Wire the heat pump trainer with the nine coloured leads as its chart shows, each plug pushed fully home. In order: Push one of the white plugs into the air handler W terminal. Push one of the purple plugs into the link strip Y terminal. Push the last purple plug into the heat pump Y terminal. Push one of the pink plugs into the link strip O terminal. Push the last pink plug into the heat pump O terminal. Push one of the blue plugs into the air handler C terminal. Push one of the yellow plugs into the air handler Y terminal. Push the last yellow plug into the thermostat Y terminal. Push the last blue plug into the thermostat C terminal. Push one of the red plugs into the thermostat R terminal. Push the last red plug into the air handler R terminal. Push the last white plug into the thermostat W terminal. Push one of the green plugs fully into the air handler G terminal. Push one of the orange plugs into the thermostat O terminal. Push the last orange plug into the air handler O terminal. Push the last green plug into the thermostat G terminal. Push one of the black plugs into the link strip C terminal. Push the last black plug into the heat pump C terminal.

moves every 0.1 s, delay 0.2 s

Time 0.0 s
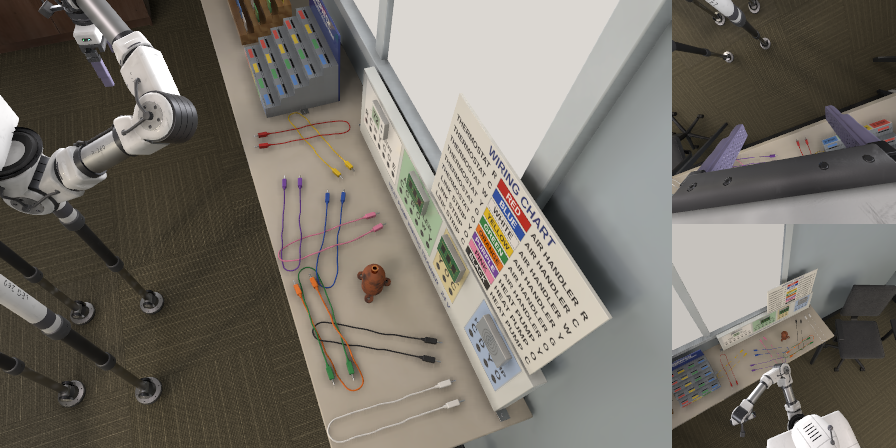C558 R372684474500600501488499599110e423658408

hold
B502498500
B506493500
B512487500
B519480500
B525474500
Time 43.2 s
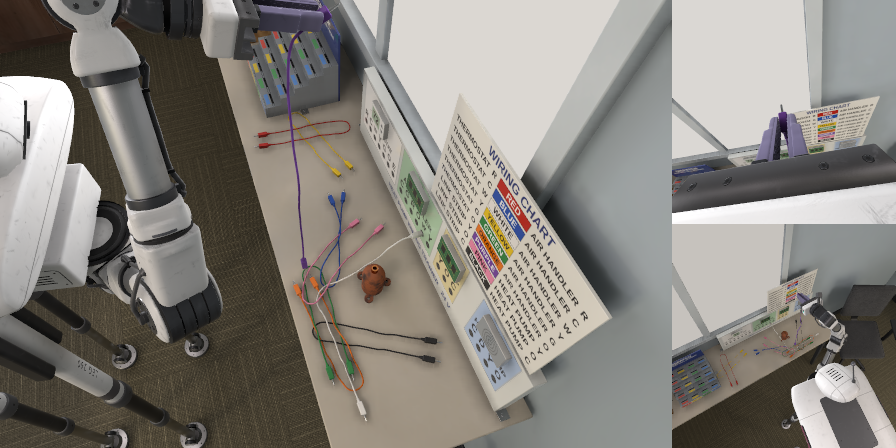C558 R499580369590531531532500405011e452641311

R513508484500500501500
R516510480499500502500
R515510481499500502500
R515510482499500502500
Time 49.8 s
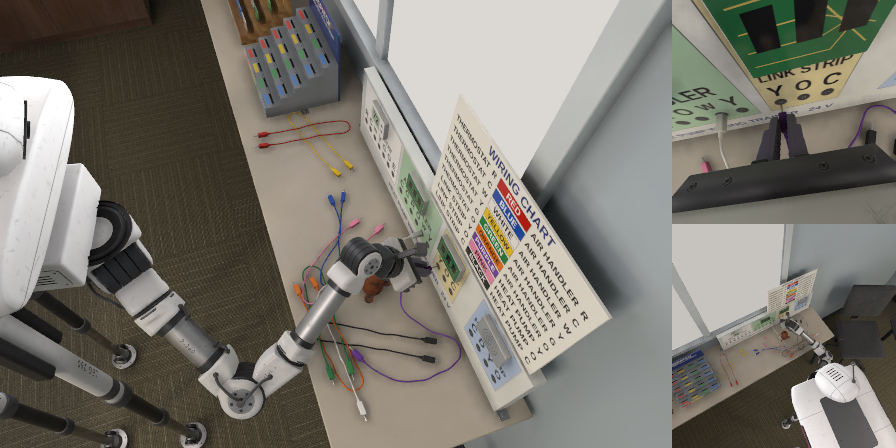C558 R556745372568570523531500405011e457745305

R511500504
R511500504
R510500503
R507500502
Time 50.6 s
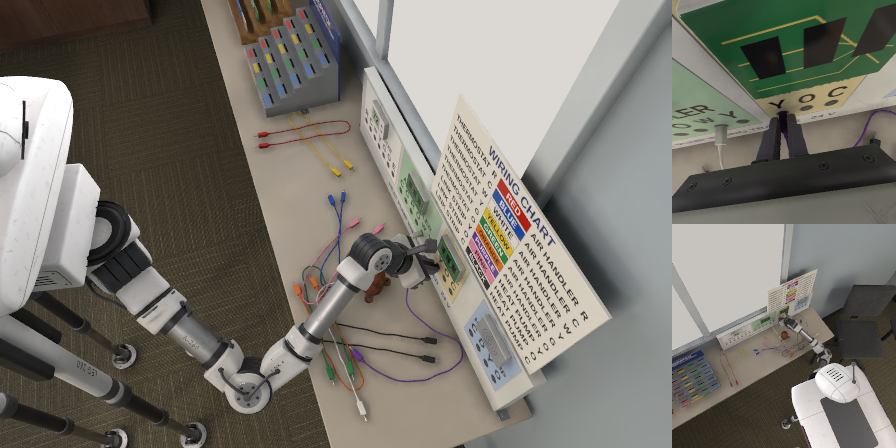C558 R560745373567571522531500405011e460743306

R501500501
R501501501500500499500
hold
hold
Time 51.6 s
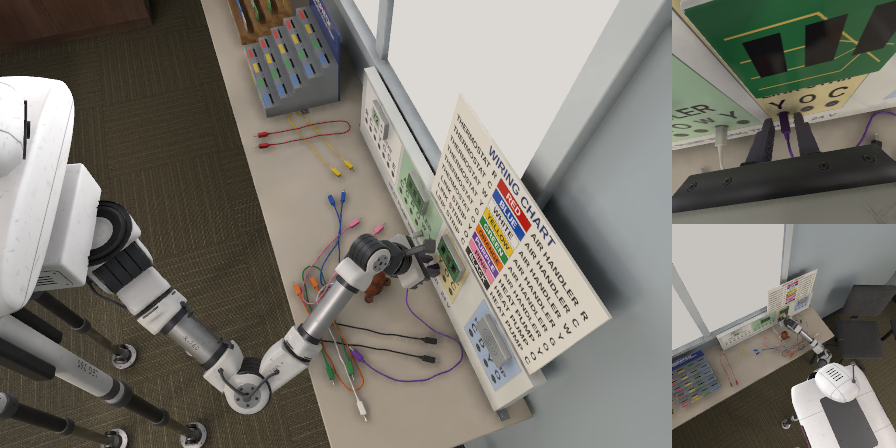C558 R560744373568570522531500405028e460743306

R487487489500487500500
R487494487500484501500e487503487
R487499486500482501500
R487501486500481500500
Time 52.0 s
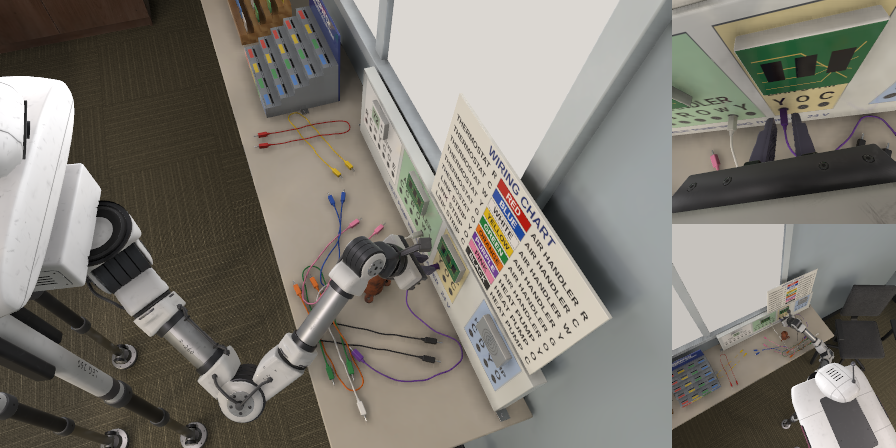C558 R556737370566569528539500408022e458741301

R487501486500481500500
R487501486500481500500
R487502486500481501500
R487502486500481501500
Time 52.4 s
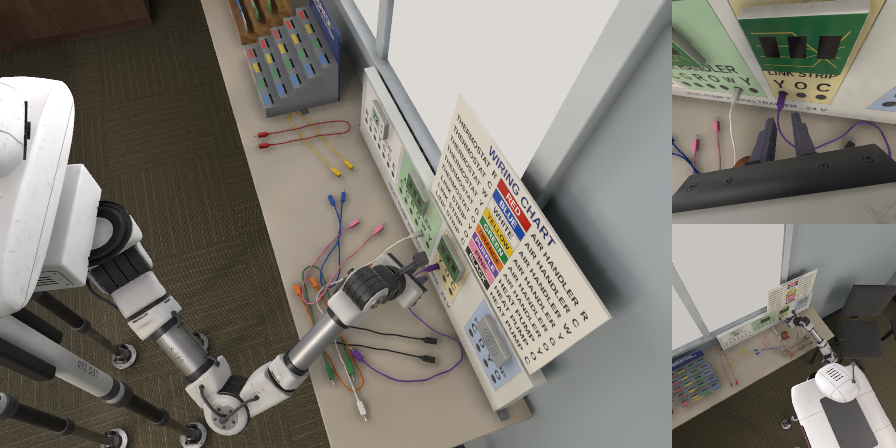C558 R550737363555570547565500424022e452742296

R487502486500481500500
R486503485500481500500
R486503485500481500500
R487503486500481500500
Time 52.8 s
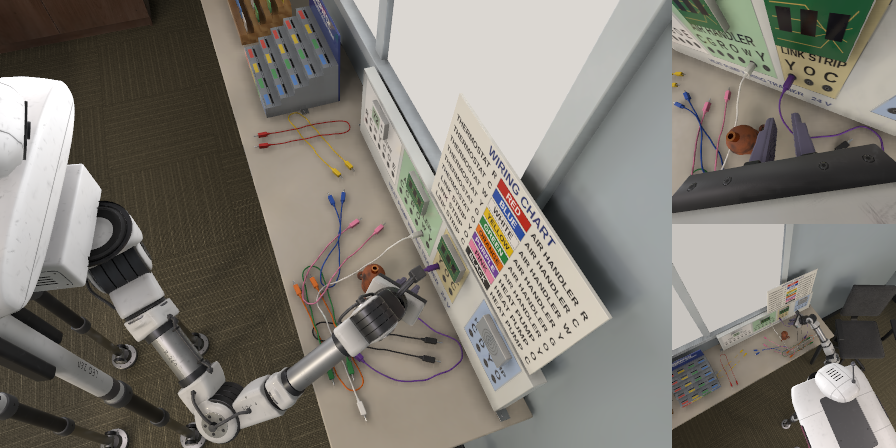C558 R545737358541570559582500443022e449741293

R487503486499481501500
R486503485499481501500
R486503485500481500500
R487503485500481500500
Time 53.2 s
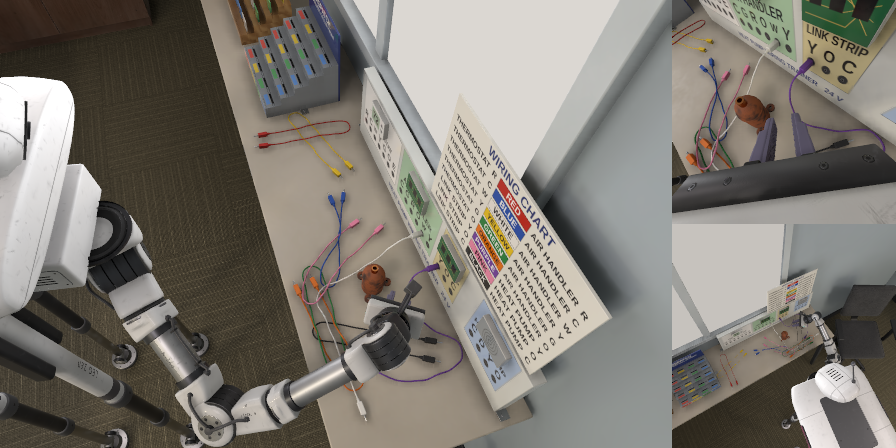C558 R538739351520570569596500472022e449739291

R487503486499481500500
R486503486499481500500e504481493
R486503485500481501500e502474489
R486503484500482501500e503471489
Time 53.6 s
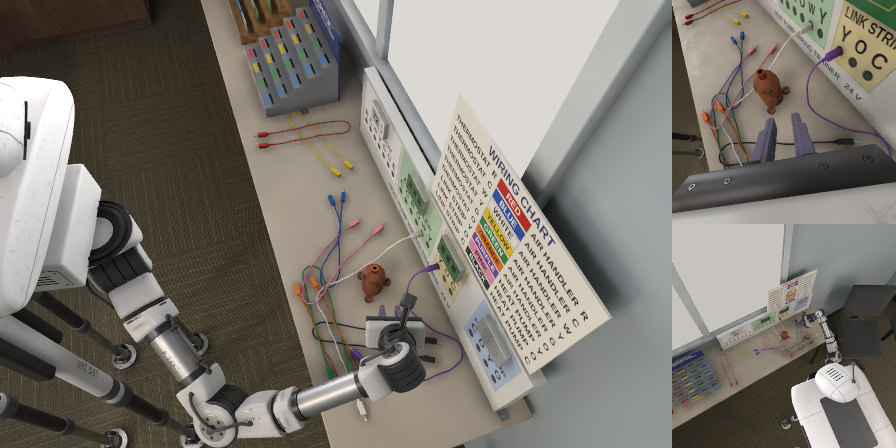C558 R532740344500570571600499501022e451735291

R486503485499482500500e503472491
R487503484499481500500e504473494
R487504484500481500500e507473496
R487506485500481500500e505474497
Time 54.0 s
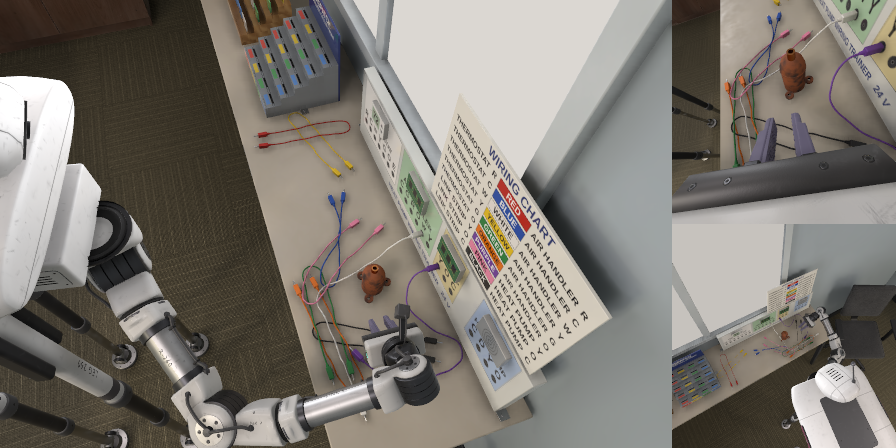C558 R525741338480570568596500529022e452724286

R487511485499482500500e505479499
R487517486499483500500e506486501
R490525488500486500500e504489501
R494529492500491500500e503492501
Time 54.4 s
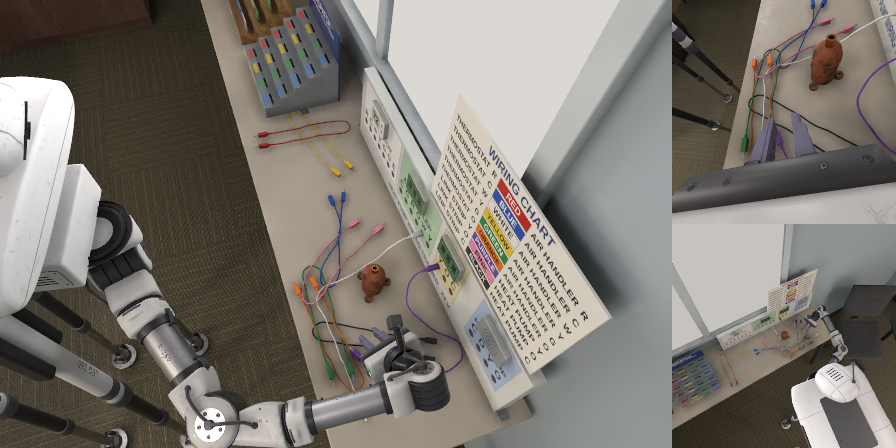C558 R520744331461571559584500555022e454713285

R497528496500495500500e502493501
R499525499e501497501
R500516500e502499501
R500507500
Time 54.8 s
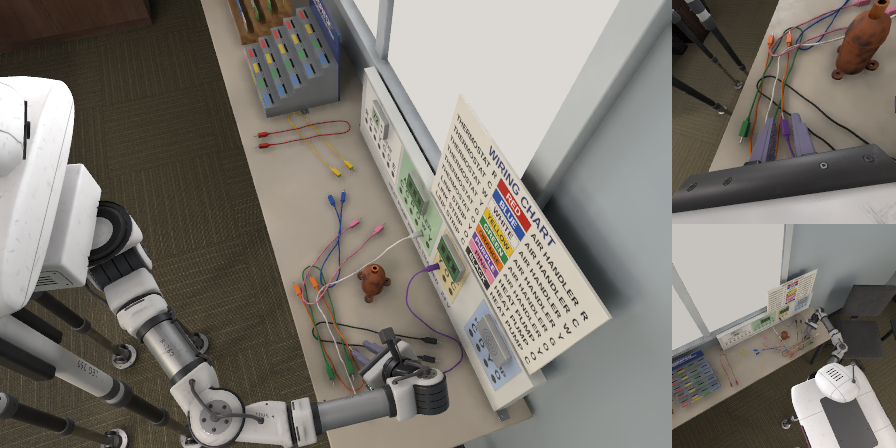C558 R517756327453570553574500567022e455709285

hold
hold
hold
R498504500
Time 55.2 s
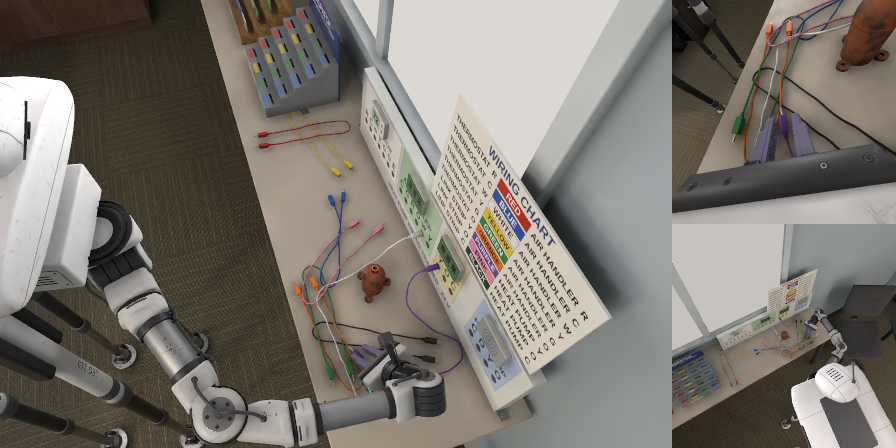C558 R516760327453571553574499567022e455709286

R497507499
R497507499500499500500
R499505500
hold
hold
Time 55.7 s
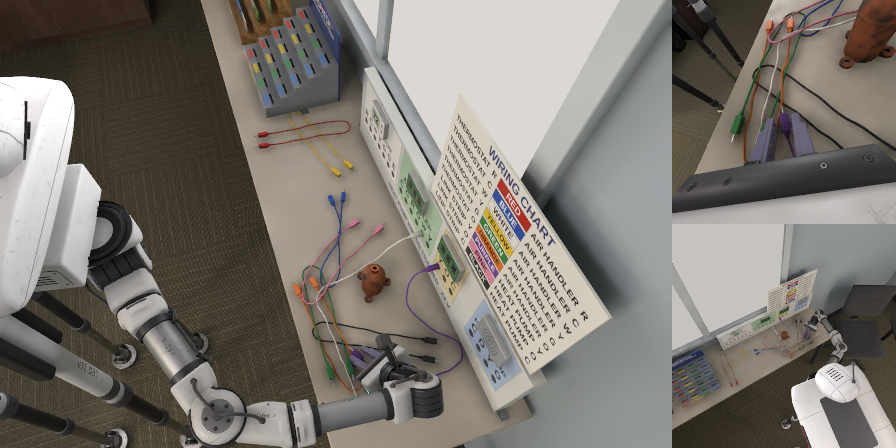C558 R516762327453571552574499568022e455710285

hold
hold
hold
R500500500500500500478
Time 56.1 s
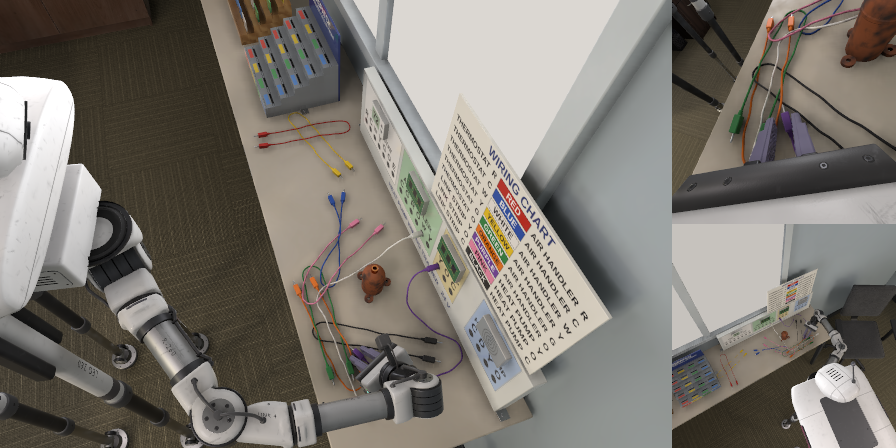C558 R516763327452571552573500568022e455711285

hold
hold
hold
hold
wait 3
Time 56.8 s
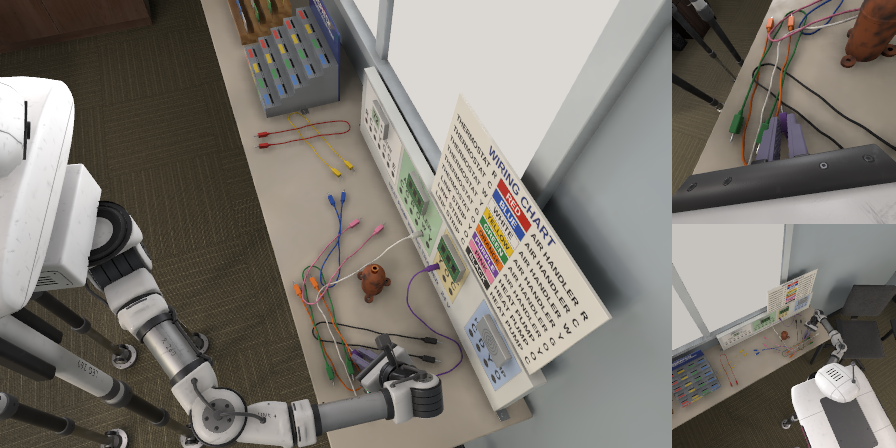C558 R516763327452571552574500568011e455711285

hold
hold
R500494500
R500486500499501500500e498485497
R501474499497503499500e495473494
